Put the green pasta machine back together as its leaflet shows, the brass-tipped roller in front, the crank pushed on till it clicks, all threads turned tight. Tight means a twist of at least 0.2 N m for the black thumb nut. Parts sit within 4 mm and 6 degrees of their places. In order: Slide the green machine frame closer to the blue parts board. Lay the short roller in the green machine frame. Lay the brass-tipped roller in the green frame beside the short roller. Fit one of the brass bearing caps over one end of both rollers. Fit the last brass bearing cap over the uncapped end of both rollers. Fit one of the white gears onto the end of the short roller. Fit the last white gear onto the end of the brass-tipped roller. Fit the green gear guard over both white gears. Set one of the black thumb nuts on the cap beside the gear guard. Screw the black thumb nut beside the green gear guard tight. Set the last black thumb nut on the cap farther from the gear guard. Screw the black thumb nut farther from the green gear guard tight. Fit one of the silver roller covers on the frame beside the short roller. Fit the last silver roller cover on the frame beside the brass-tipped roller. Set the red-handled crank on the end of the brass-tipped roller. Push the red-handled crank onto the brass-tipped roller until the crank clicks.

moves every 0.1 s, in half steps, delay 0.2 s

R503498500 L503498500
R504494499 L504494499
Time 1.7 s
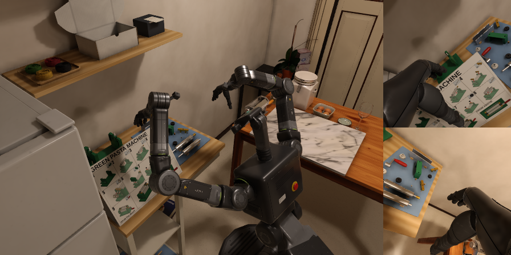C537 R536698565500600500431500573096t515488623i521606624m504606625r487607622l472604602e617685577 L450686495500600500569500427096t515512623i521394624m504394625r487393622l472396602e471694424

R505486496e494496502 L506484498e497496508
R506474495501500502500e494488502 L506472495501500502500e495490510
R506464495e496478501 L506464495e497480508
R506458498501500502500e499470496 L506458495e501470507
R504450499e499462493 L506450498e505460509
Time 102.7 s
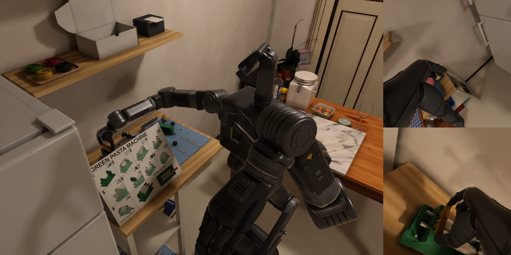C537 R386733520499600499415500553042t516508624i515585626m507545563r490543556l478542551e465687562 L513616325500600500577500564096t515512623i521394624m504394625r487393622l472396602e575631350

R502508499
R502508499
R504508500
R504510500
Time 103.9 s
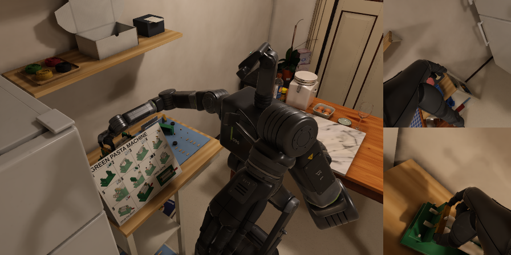C537 R386739520499600499415499553042t516508624i515585625m507545563r490543556l478542551e466690561 L513616324500600500577500564096t515512623i521394624m504394625r487393622l472396602e575631350

hold
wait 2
R503498501500502500500
hold
R503502501
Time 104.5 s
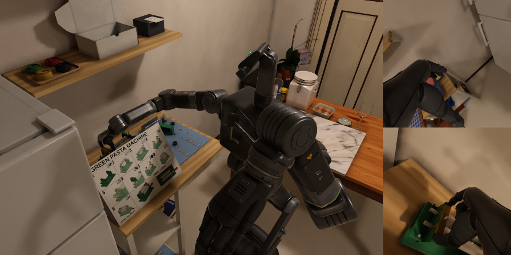C537 R386739520499600499415500553042t516508624i515585625m507545563r490543556l478542551e466690561 L513616325500600500577500564096t515512623i521394624m504394625r487393622l472396602e575631350

R503506501
R504508500
R502498499500500500500
hold
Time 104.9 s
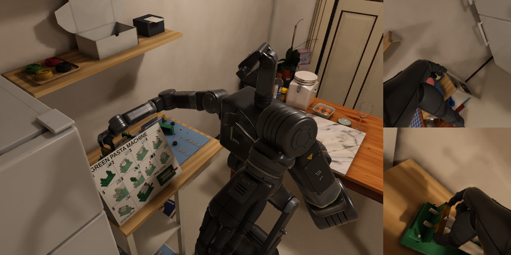C537 R386739520499600499416499554042t516508624i515585625m507545563r490543556l478542551e466690561 L513616324500600500577500564096t515512623i521394624m504394625r487393622l472396602e575631350

hold
hold
hold
R503498501
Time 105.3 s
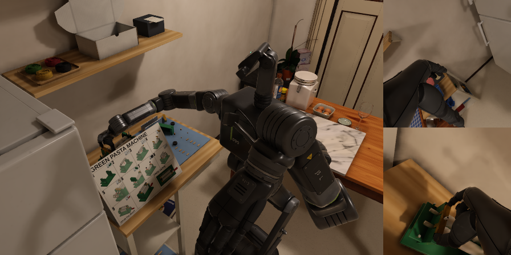C537 R386739520499600499416499554042t516508624i515585625m507545563r490543556l478542551e466690561 L513616325500600500577500564096t515512623i521394624m504394625r487393622l472396602e575631350

Rt500523498i501478498
Rt500511500i500490500
Rt500499500i501500500
Ri500501500
Rt500499500i500501500
Rt500498500i500502500
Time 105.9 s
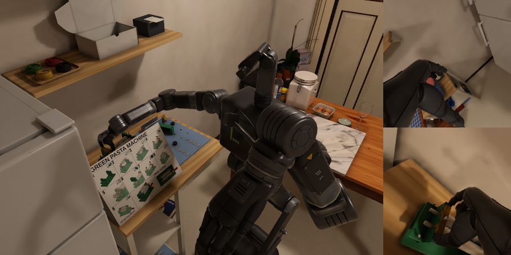C537 R386739520499600499416499554043t516507624i515586626m507545563r490543556l478542551e466690561 L513616324500600500577500564096t515512623i521394624m504394625r487393622l472396602e575631350

Rt500497500i500503500
Rt500492500i500508500m500499505r500500503l500499503
Rt500492500m500500506r500499504
Rt499494500i500504500m500500506l501497504
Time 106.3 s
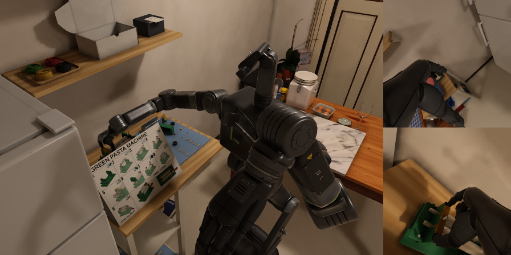C537 R386739520499600499416499554047t516505624i515588626m507545563r490543556l478542551e466690561 L513616325500600500577500564096t515512623i521394624m504394625r487393622l472396602e575631350

Rt499500500i500500499m499500506r500498506l501499504
R504486498i500499500l500500503
R504468498t500507501i500495501m500499503r500499504l500500503
R503444501t500501500i500500501m500499502r500500502
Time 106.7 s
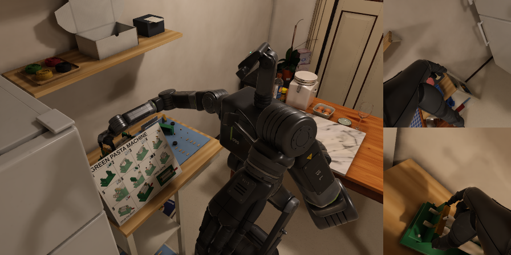C537 R386739520499600499416499554057t515497624i515595625m507544570r490542561l479539556e466690561 L513616325500600500577500564096t515512623i521394624m504394625r487393622l472396602e575631350

R506426506i500501500m500500501r500500502
R510420515l500500501
R517424527
R524434535
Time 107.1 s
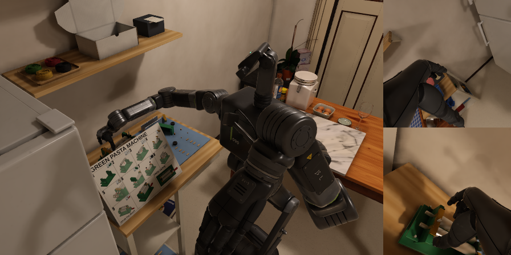C537 R386731520499600499416499554053t515500625i515593626m506543574r490541566l479539559e465686563 L513616325500600500577500564096t515512623i521394624m504394625r487393622l472396602e575631350

R527452536e521448534
R526474534
R528494537
R527502540
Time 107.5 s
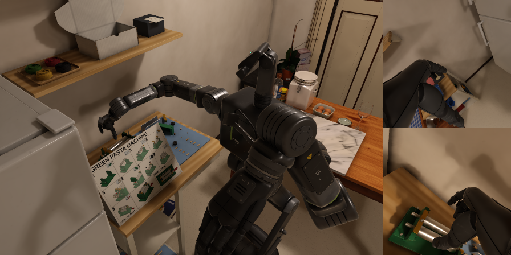C537 R389718527498600499416499554054t515499624i515594626m506544574r490541566l478539559e468673570 L513616325500600500577500564096t515512623i521394624m504394625r487393622l472396602e575631350

R520522532
R513538520
R508530510
hold
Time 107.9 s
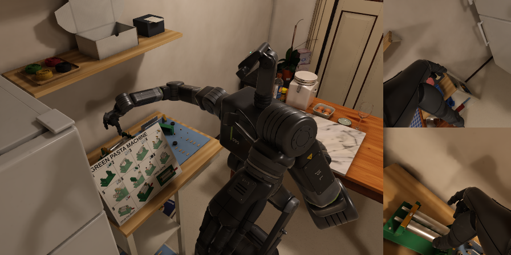C537 R394719534499600499416499554054t515499624i515594626m506544574r490541566l478539559e475684572 L513616325500600500577500564096t515512623i521394624m504394625r487393622l472396602e575631350

hold
hold
hold
Re496488502
Re495470507
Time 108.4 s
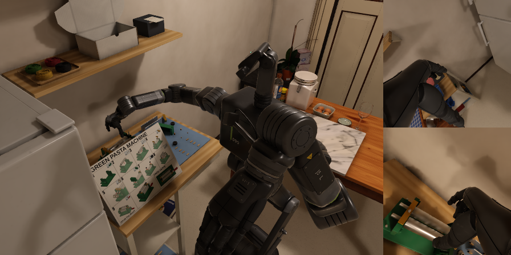C537 R395723535499600499416499554054t515499624i515594626m506544574r490541566l478539559e477687573 L513616325500600500577500564096t515512623i521394624m504394625r487393622l472396602e575631350

Re496454514
Re495450512
Re496456509
Re498460508
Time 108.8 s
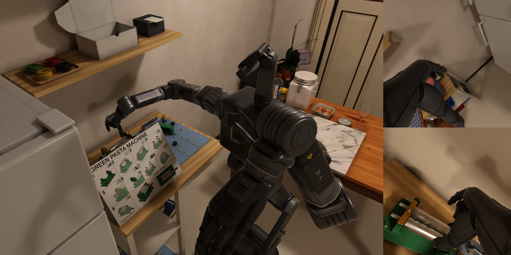C537 R395723535499600499416499554054t515499624i515594626m506544574r490541566l478539559e477682574 L513616325500600500577500564096t515512623i521394624m504394625r487393622l472396602e575631350

Re496464505
Re494468501
Re496474502
Re496478500
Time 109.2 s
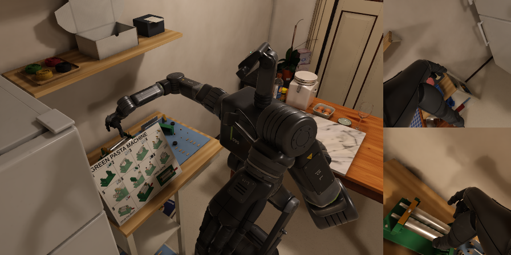C537 R395723535499600499416499554054t515499624i515594626m506544574r490541566l478539559e476674576 L513616325500600500577500564096t515512623i521394624m504394625r487393622l472396602e575631350

Re496478500
hold
Re499484503
hold
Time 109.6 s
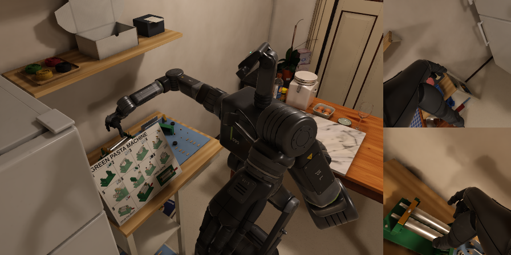C537 R395723535499600499416499554054t515499624i515594626m506544574r490541566l478539559e475669576 L513616325500600500577500564096t515512623i521394624m504394625r487393622l472396602e575631350

hold
hold
R512490514t500498500i500502500
R521482530e533532518
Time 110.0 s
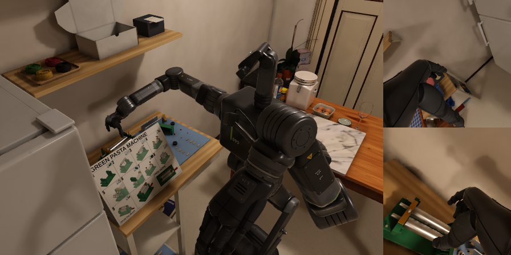C537 R395723535499600499416499554054t515499624i515594626m506544574r490541566l478539559e475667576 L513616325500600500577500564096t515512623i521394624m504394625r487393622l472396602e575631350

R533478551t500499500i500501500e553556526
R543480565e569576526
R554484582e581594519
R559486591e589594512
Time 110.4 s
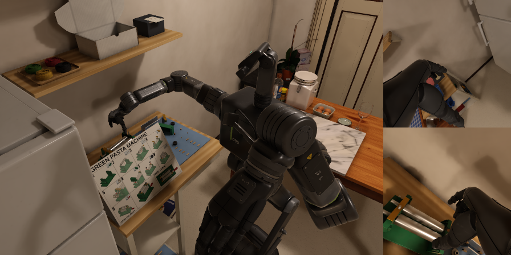C537 R399720542499600499416499554057t515498624i515596626m506544574r490541566l478539559e481672579 L513616325500600500577500564096t515512623i521394624m504394625r487393622l472396602e575631350

R562492591
R562494596
R562496596e581556498
R562496596502502499500e574550493
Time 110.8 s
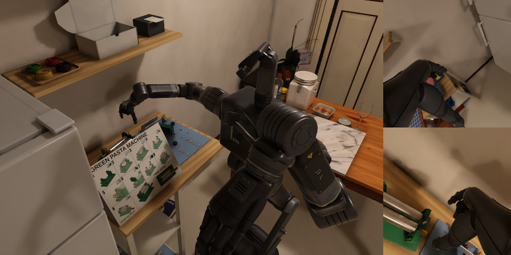C537 R410718560498600499416499554057t515498624i515596626m506544574r490541566l478539559e498689582 L513616325500600500577500564096t515512623i521394624m504394625r487393622l472396602e575631350

R561498594502510499500e568534495
R559498595502518499500
R559498595502526499500
R558500593502530499500
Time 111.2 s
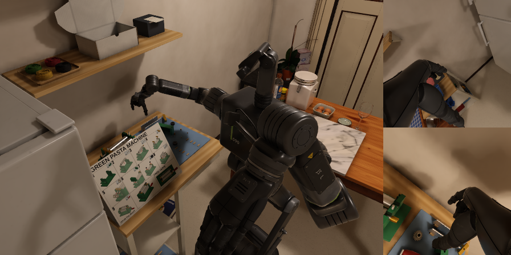C537 R422718580499600499418499557057t515498624i515596626m506544574r490541566l478539559e513699582 L513616325500600500577500564096t515512623i521394624m504394625r487393622l472396602e575631350

R557510592502534499500e532528484
R557524590501536497500e528534480
R552546581499538498500e528532480
R548564574502538499500e530524484
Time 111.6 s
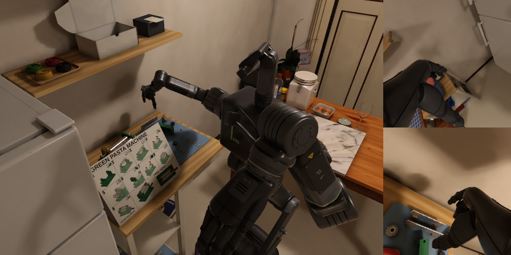C537 R434719599499600500432500573057t515498624i515596626m506544574r490541566l478539559e523702581 L513616325500600500577500564096t515512623i521394624m504394625r487393622l472396602e575631350

R544578567502538499500
R541580562502534499500
R535578556502530499500
R532574549502526499500
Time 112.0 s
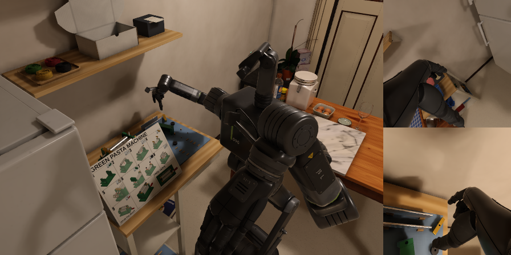C537 R443733615500600499453500588057t515498624i515596626m506544574r490541566l478539559e528708577 L513616325500600500577500564096t515512623i521394624m504394625r487393622l472396602e575631350

R522566536502520499500
R515558524502516499500
R509544511
R505532504
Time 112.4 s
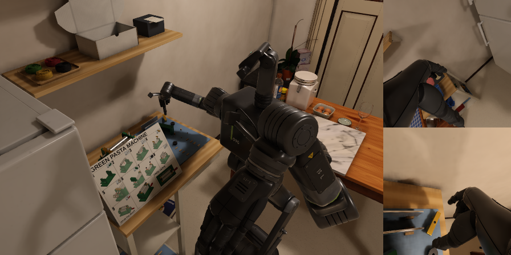C537 R449747624500600500468500595057t515498624i515596626m506544574r490541566l478539559e530713573 L513616325500600500577500564096t515512623i521394624m504394625r487393622l472396602e575631350

R503516501
hold
hold
hold
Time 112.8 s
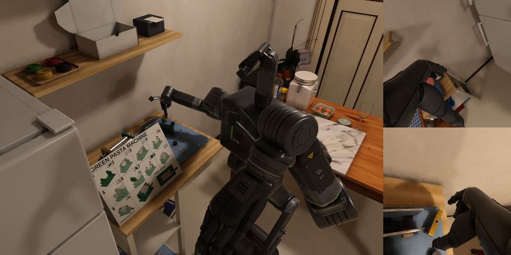C537 R450753626500600500470500595057t515498624i515596626m506544574r490541566l478539559e530715571 L513616325500600500577500564096t515512623i521394624m504394625r487393622l472396602e575631350

hold
hold
R495496496
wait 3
R501512497500502500500e503500501
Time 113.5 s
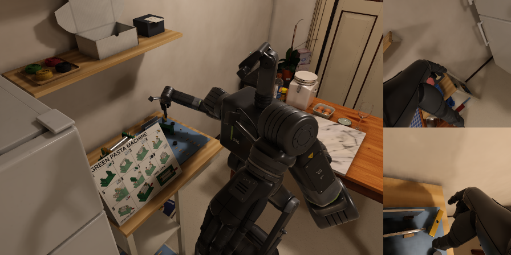C537 R450753625500600500470500595057t515498624i515596626m506544574r490541566l478539559e530715571 L513616325500600500577500564096t515512623i521394624m504394625r487393622l472396602e575631350

R501528497
R501536497
R499532498
R499526498
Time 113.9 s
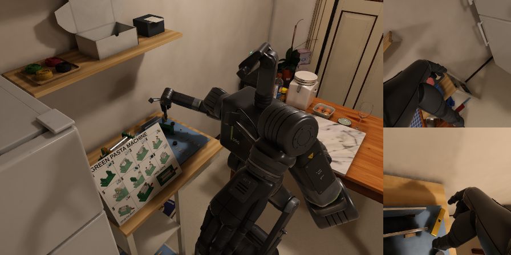C537 R450757625501600500471500596057t515498624i515596626m506544574r490541566l478539559e530715571 L513616325500600500577500564096t515512623i521394624m504394625r487393622l472396602e575631350

R501518497
R501508497
hold
R499498498
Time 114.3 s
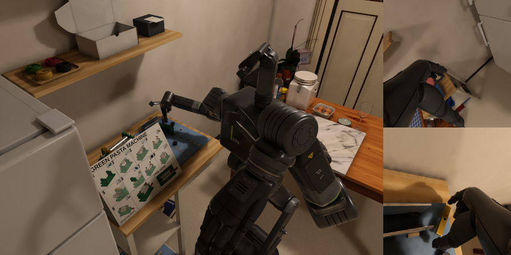C537 R450762625500600500471500596057t515498624i515596626m506544574r490541566l478539559e529717569 L513616325500600500577500564096t515512623i521394624m504394625r487393622l472396602e575631350

Rt500502500i500498500
Rt500508500i500493500
Rt500512500i500489500
Rt500511500i500490500
Rt500502500i500498500
Rt501508500i501492500m500500498r500500498l501500499
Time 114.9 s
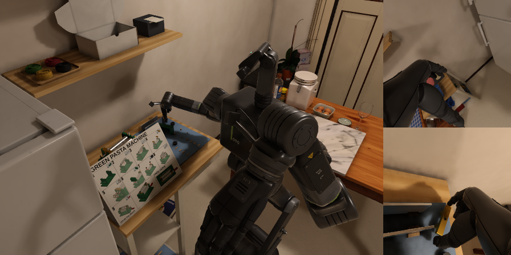C537 R450763625500600500471500596046t515505625i515589626m506544574r490541566l478539559e529717569 L513616325500600500577500564096t515512623i521394624m504394625r487393622l472396602e575631350

Rt501518499i501483499m500500497r500500497l501500497
Rt501522498i501478498m500500497
Rm500500497r500500497l501500497
R501490497t501524497i502476497m500500497r500500497
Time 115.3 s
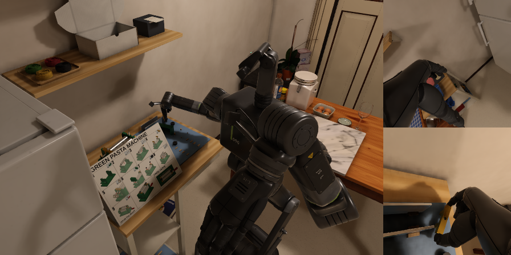C537 R450763625500600500471500596042t515508625i515586626m506544572r490541564l479539557e529717569 L513616325500600500577500564096t515512623i521394624m504394625r487393622l472396602e575631350

R501482497m500500497l500501498
R499472498m500500497r500500497l500500498
R498466496
R498462496m500500497r500500497l500501498
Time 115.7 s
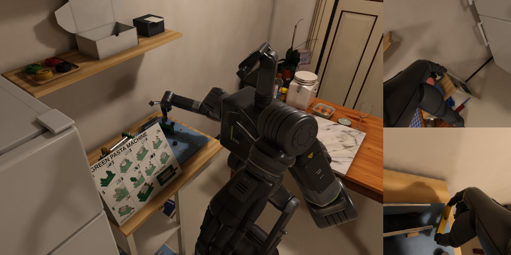C537 R450761625501600500471500596041t515509624i515586625m506544568r491540561l479540555e530717570 L513616325500600500577500564096t515512623i521394624m504394625r487393622l472396602e575631350

R501462497
R499472498m500500497r499501498l500501498
hold
hold
